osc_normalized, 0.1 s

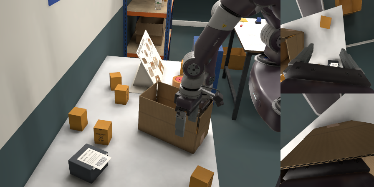R 319 -124 866, 0 0 -100, 38 92 0, 72. L 378 199 1060, -1 -1 -100, 37 93 -1, 88. Base. Camera 392 982 1630, 16 -85 -51, -98 -20 3

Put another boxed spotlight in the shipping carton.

[0.000, 0.001, 0.135, 0.000, 0.000, 0.000, -0.52, 0.000, 0.000, 0.000, 0.000, 0.000, 0.000, -0.86, 0.000, 0.000, 0.000]
